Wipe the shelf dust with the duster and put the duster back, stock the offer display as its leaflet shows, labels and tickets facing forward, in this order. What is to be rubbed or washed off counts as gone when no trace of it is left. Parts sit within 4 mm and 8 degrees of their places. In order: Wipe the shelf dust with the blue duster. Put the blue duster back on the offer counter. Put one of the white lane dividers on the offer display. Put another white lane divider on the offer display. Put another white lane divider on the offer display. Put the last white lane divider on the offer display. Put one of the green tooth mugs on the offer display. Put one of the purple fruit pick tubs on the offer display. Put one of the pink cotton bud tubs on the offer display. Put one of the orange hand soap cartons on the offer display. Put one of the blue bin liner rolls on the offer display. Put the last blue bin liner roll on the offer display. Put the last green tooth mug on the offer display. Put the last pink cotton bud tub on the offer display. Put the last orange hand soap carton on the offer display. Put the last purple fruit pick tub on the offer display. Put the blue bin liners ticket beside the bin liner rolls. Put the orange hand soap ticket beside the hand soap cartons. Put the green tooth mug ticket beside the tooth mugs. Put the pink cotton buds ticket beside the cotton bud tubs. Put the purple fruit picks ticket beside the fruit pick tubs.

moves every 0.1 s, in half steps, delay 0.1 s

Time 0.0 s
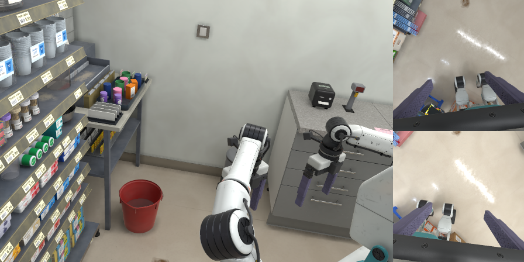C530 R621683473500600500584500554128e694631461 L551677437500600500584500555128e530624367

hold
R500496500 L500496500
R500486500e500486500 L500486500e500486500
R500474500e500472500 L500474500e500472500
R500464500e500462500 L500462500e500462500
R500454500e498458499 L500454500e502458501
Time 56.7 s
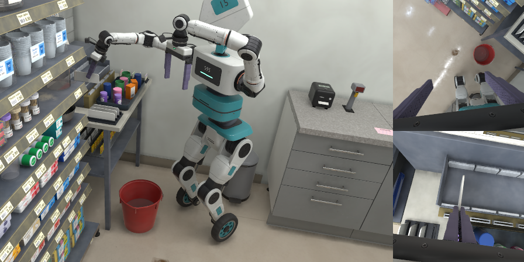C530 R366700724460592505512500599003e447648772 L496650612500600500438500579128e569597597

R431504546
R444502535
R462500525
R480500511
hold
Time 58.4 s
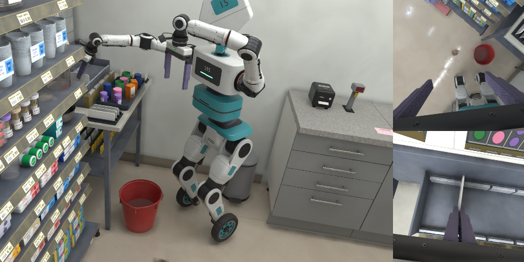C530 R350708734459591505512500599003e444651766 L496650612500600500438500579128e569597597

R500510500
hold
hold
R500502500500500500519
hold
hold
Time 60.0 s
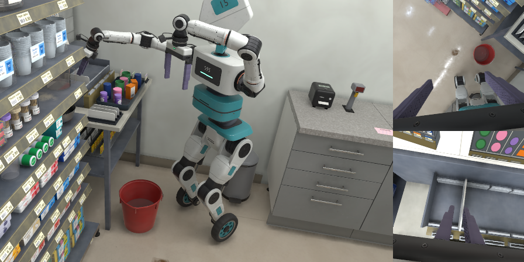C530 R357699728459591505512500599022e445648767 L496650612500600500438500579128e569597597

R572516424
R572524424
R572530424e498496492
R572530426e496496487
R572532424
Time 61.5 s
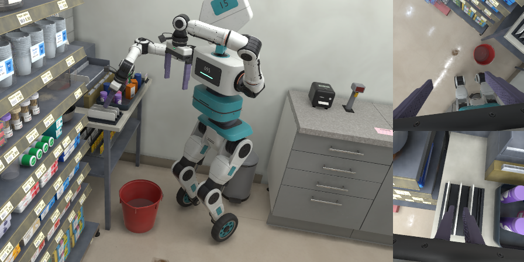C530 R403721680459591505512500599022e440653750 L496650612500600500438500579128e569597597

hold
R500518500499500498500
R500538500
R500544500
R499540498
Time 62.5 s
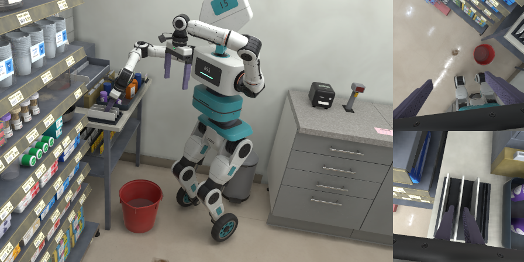C530 R402733680460591505512500599022e440658749 L496650612500600500438500579128e569597597

hold
R500500500500500500500
hold
hold
hold
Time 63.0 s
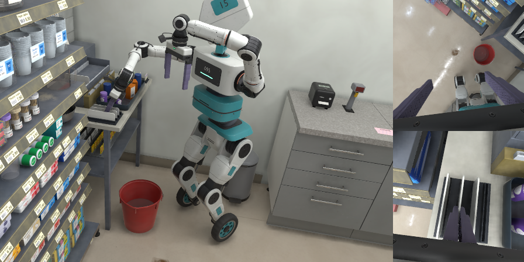C530 R402734680460591505512500599003e440658750 L496650612500600500438500579128e569597597

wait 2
R500470500
R499440503
R494418513
R487408525
R478410543e509460535
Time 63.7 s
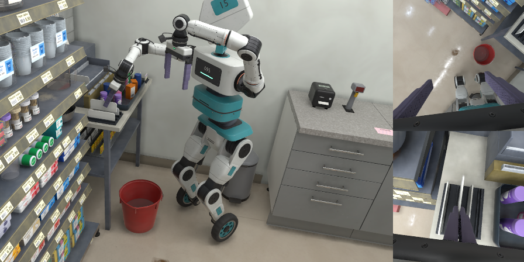C530 R401719681459591504512501599003e440654752 L496650612500600500438500579128e569597597

R473420557e512468544
R467430568
R462440576
R458452583
R457460586
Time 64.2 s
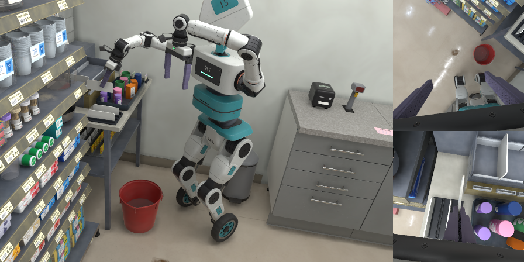C530 R392699699460591504512501599003e444647765 L496650612500600500438500579128e569597597

R456468590
R454474591
R455482593
R455488593
R453492593
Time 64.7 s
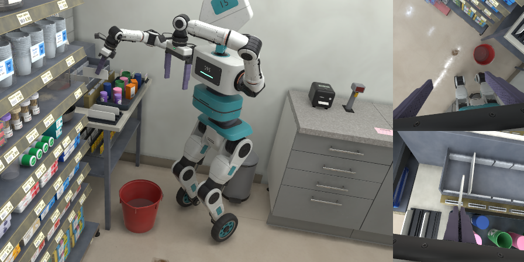C530 R379692727460592504512501599003e452649781 L496650612500600500438500579128e569597597

R453498593
R455504593
R455510593
R455516593
R454520591
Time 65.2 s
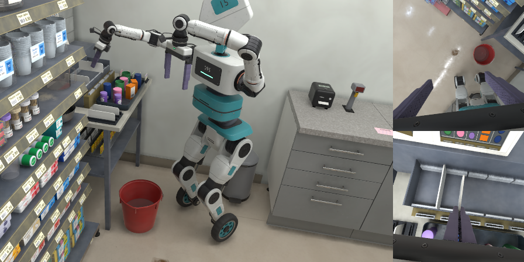C530 R366694754460592504512501599003e456651786 L496650612500600500438500579128e569597597

R457524586
R460528578
R468526563
R476520544
R488510521
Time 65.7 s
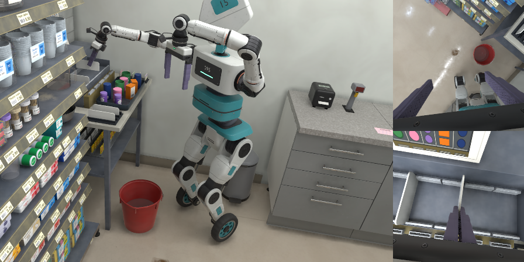C530 R356700772460592504512501599003e456652786 L496650612500600500438500579128e569597597

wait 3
R500500500
hold
hold
R499500498
hold
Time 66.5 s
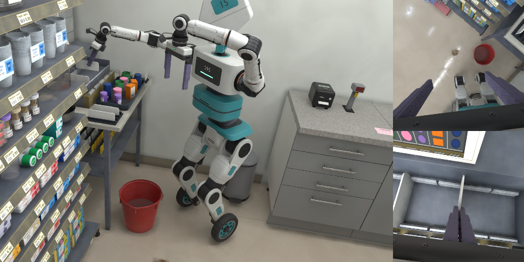C530 R355701774460591505512500599003e455652785 L496650612500600500438500579128e569597597

hold
hold
R500510500
R500518500
R501522502
R501522502
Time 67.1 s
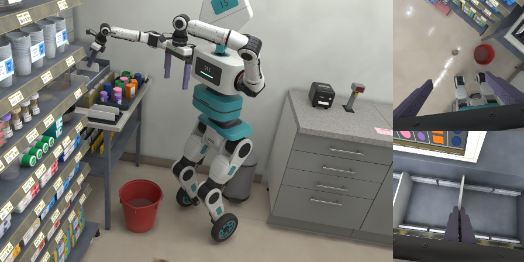C530 R355703774460591505512500599003e455652786 L496650612500600500438500579128e569597597

R500522500
R500522500
R500520500
R500518500
R500510500
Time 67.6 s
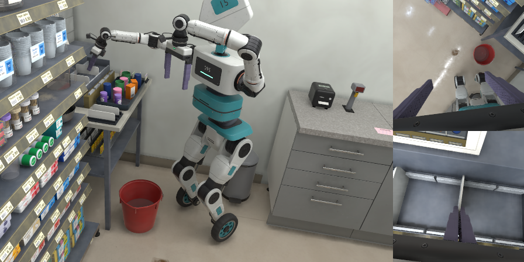C530 R355709774460591505512500599003e456654786 L496650612500600500438500579128e569597597

hold
hold
R500502500500500500519
hold
hold
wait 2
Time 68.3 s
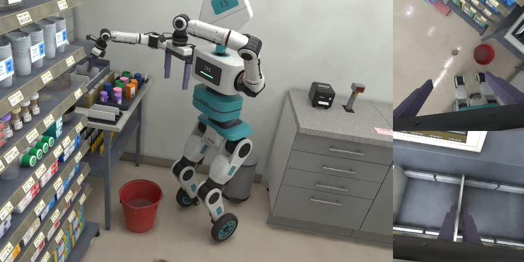C530 R355710774460591505512500599022e456654786 L496650612500600500438500579128e569597597

hold
R500484500
R500458500e498484494
R504444492
R510450480
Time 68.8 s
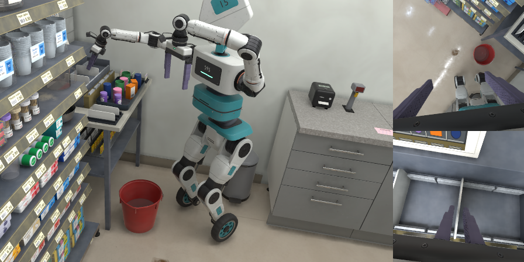C530 R356703773460591505512500599022e456651786 L496650612500600500438500579128e569596597

R522472459501500497500
R535496434501500496500
R544512416499500496500
R549522412498500494500
R550528414
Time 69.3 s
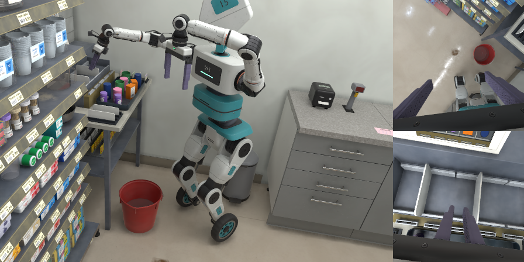C530 R366702755462592505512500599022e456652787 L496650612500600500438500579128e569596597

R547530413498500494500
R547532413500500494500
R549532412500500494500
R549530412498500494500e484494476 Le500502500
R547530413498500494500
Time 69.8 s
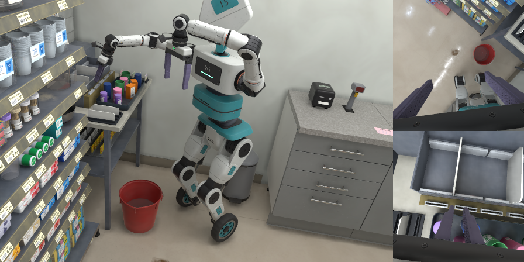C530 R378709733466594505513499599022e454652784 L496650612500600500438500579128e569596597

R547528413498498494500
R549530412498498494500
R547526413499500496500
R547524413499500496500
R547524413498500494500
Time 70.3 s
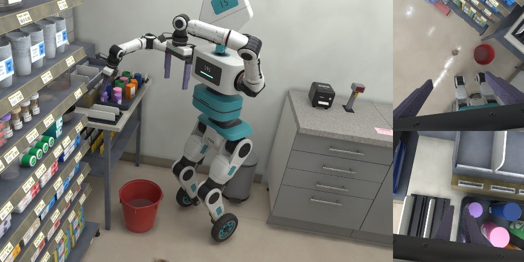C530 R391717709469595504513500599022e448652774 L496650612500600500438500579128e569597597

R547522417e477498442
R538516431499500496500e481496449
R529508446e488500462
R518506467e492500475 Le500502500
R508504485
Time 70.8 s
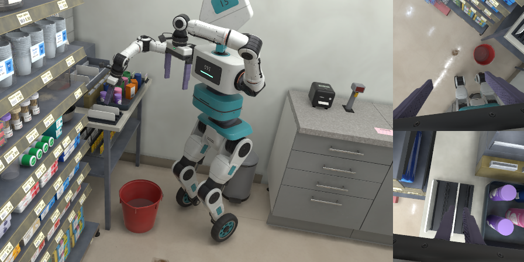C530 R402722689472596504513500599022e442652758 L496650612500600500438500579128e569596597

hold
hold
hold
hold
R501518502
R499538503
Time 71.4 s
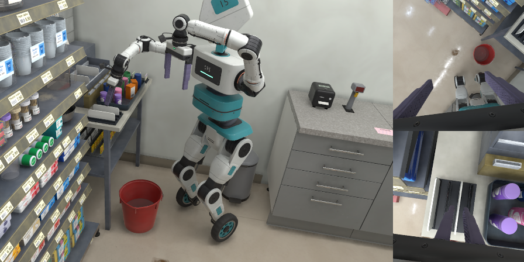C530 R402722688472596503513500599022e442653758 L496650612500600500438500579128e569596597

R498544501
R499542498
R502532499500498500500
R500522500
R500512500
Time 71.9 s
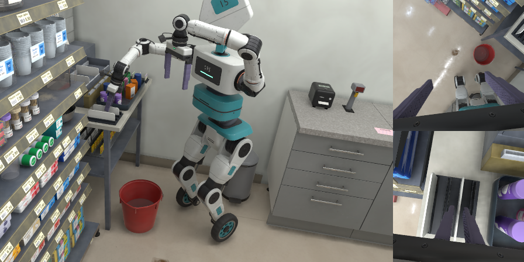C530 R402733689473596503512500599022e442656758 L496650612500600500438500579128e569596597

hold
hold
R500500500500500500478
hold
hold
hold
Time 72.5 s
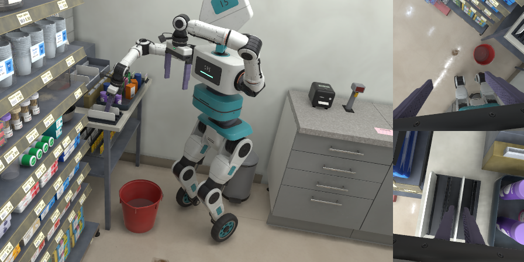C530 R402734689473596503512500599020e442657758 L496650612500600500438500579128e569596597

hold
hold
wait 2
R500470500
R501436502
R495414510
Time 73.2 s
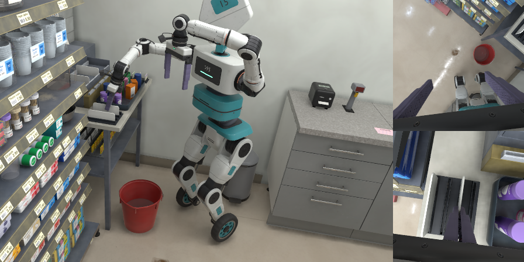C530 R402727689472596503512500599003e442654758 L496650612500600500438500579128e569596597

R484404522
R470408537
R460418551
R454432564
R448442572
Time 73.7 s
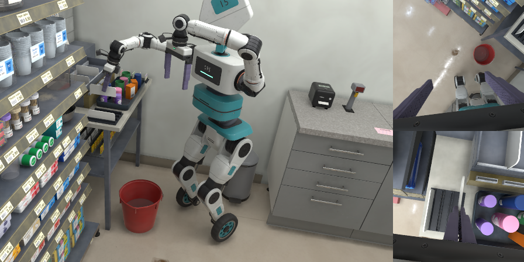C530 R395705698473596503512500599003e444649764 L496650612500600500438500579128e569596597

R443452576
R440462579
R436470582
R437478584e509490516
R436488586
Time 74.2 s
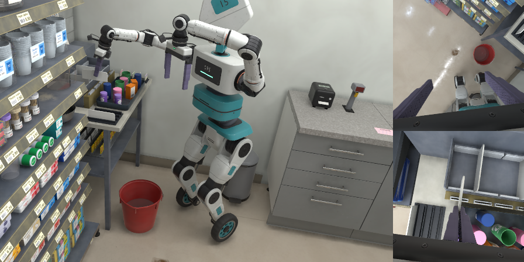C530 R377693723473596503512500599003e447646772 L496650612500600500438500579128e569597597

R435496584
R435506584
R435516584
R440524579
R445530571
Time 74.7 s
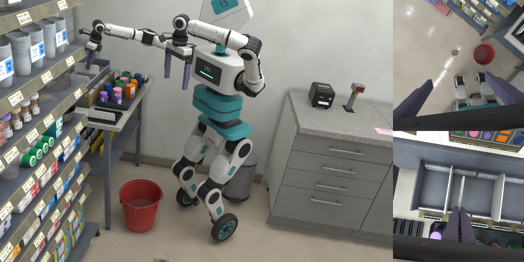C530 R359696746474596503512500599003e446646769 L496650612500600500438500579128e569597597

R455530557
R468524538
R483514518
hold
R499500498
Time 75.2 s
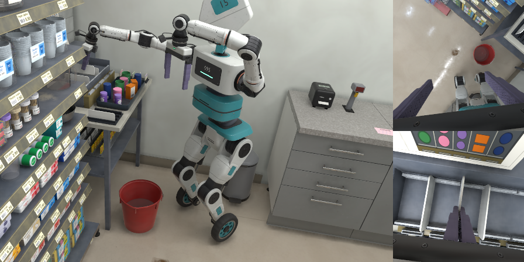C530 R352701756473596503512500599003e444647764 L496650612500600500438500579128e569597597

hold
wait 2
R499510498
R499520498500502500500
R500522500
R502522499
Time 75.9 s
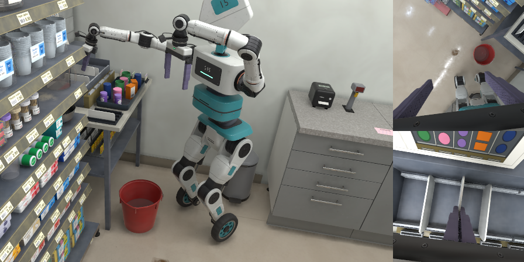C530 R352704755473596504513500599003e444649765 L496650612500600500438500579128e569597597

R502522499
R500522500
R500522500
R500518500498500501500
hold
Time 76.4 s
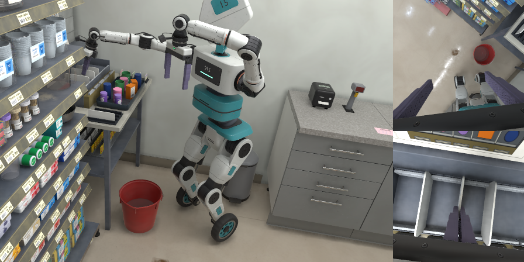C530 R352710755473596504513500599003e444651766 L496650612500600500438500579128e569597597

R500502500
hold
hold
R500502500500500500519
hold
hold
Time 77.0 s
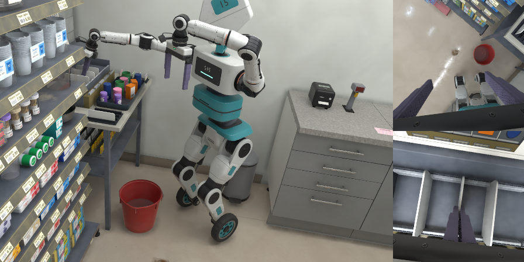C530 R352710755472596503513500599004e445651766 L496650612500600500438500579128e569597597

hold
hold
hold
R498484501
R498456501
R503442491
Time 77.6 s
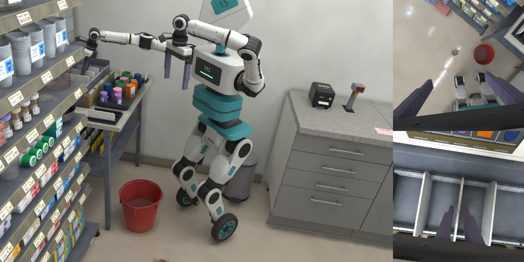C530 R352706755472596503513501599022e444650766 L496650612500600500438500579128e569597597

R512446479501500502500
R524462458501500504500
R540480434502500506500
R550496416502500506500
R553506411500500506500
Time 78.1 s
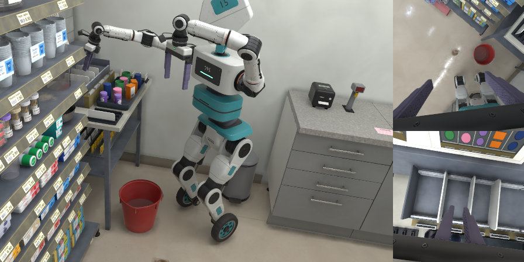C530 R360697741468595504513500599022e447648772 L496650612500600500438500579128e569597597

R552514409500500506500e506502511
R553520411500500506500e500496500
R552522409499500504500
R552524409500500506500
R551526412500500506500
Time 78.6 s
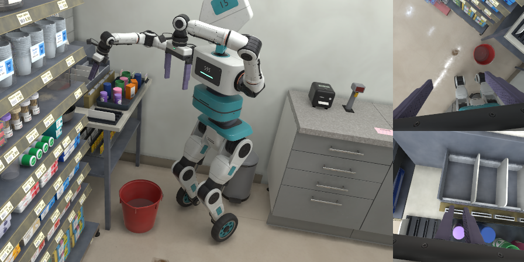C530 R375702716461592505513500599022e447648772 L496650612500600500438500579128e569597597

R551528412500500506500
R551530412500498506500
R550532414500498506500
R550534416500500506500
R550536414500500506500
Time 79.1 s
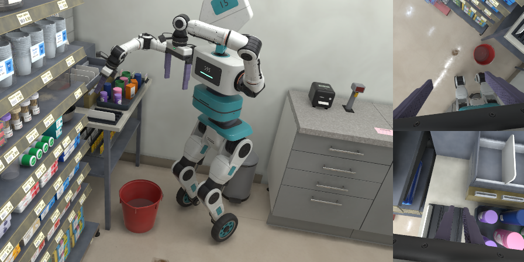C530 R389711692454589506513500599022e442650760 L496650612500600500438500579128e569597597

R548536417500500506500
R545536420500500506500
R539534433502498506500e491504435
R530528450501498504500e495504453
R519516468499500503500
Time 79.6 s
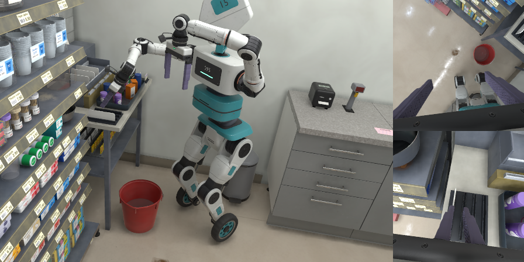C530 R400719673450586507512500599022e439652744 L496650612500600500438500579128e569597597

R508508487
hold
hold
hold
hold
R500518500
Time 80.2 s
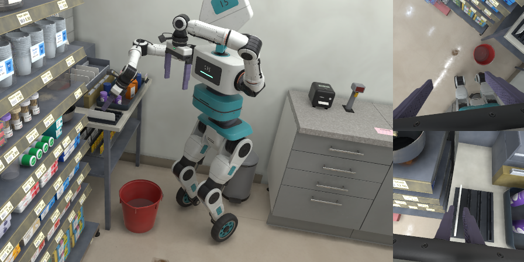C530 R402721670449586506513500599022e439653741 L496650612500600500438500579128e569596597

R498538501
R498546501
R500542500
R502532499
R502522499
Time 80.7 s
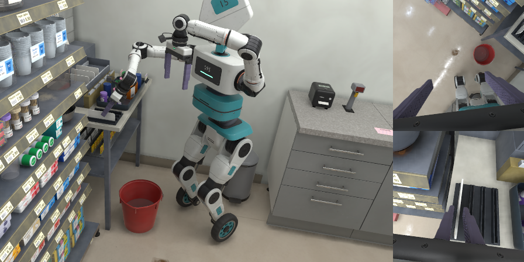C530 R402731670449586506513500599022e439657740 L496650612500600500438500579128e569596597

R500510500
hold
hold
R500500500500500500478
hold
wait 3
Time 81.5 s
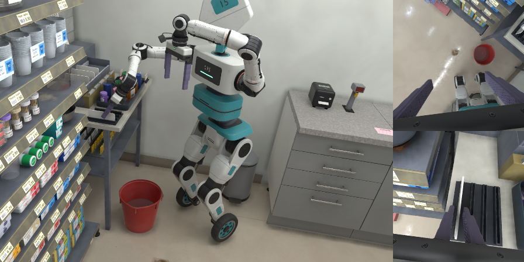C530 R402733670449586506513500599012e439658739 L496650612500600500438500579128e569596597

hold
hold
hold
R500470500
R499436504
R494414519
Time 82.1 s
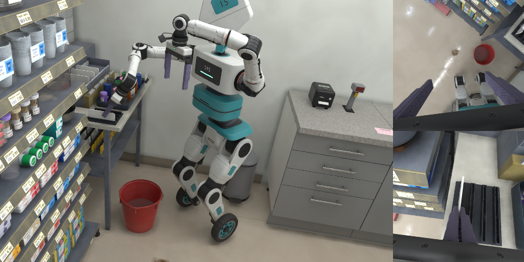C530 R402728670449586506513500599003e439655741 L496650612500600500438500579128e569596597

R488406533
R483410552
R478422568
R472436583
R469446590
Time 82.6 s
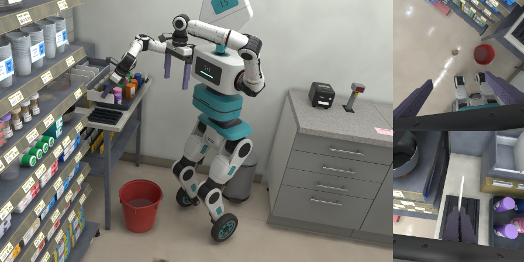C530 R397705684449586506512501599003e442647757 L496650612500600500438500579128e569596597

R468456595
R469462597
R467470599
R465476600
R466480602
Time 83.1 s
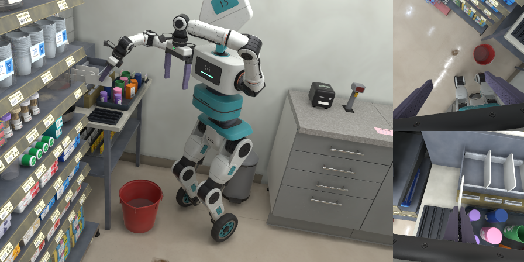C530 R388694711449586506512501599003e450648778 L496650612500600500438500579128e569596597

R467484604
R467486604
R466490602
R465494604
R465498604
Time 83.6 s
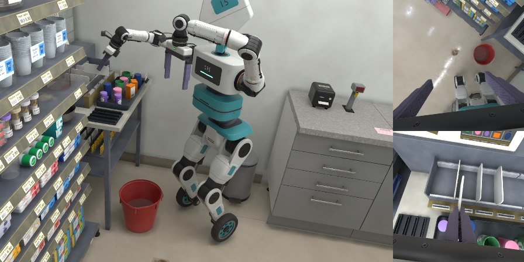C530 R379690740450586506512501599003e461652792 L496650612500600500438500579128e569596597

R467500604
R466502602
R466506602
R465508604
R465510604e512510511
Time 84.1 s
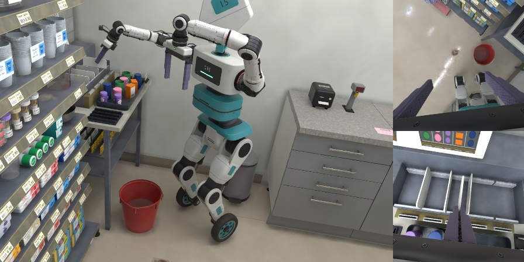C530 R370691766450586506512501599003e467653798 L496650612500600500438500579128e569596597

R468516601501500502500e506508506
R469522597e501504504
R471526585e497498497
R478528562e495500497
R487528536
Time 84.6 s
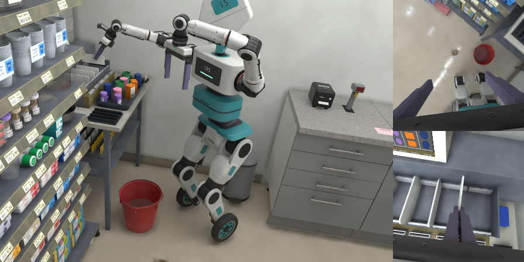C530 R361696793449586506512501599003e468654799 L496650612500600500438500579128e569597597

R494516515
R499504504
R500500500
hold
R499502498
R502510499499500498500
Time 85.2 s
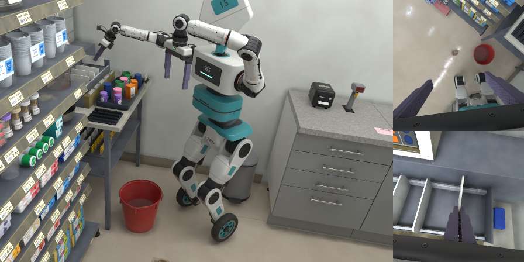C530 R359700799449586506512500599003e467655798 L496650612500600500438500579128e569597597

R502518499
R500522500
R500522500
R500522500499500498500
R500522500
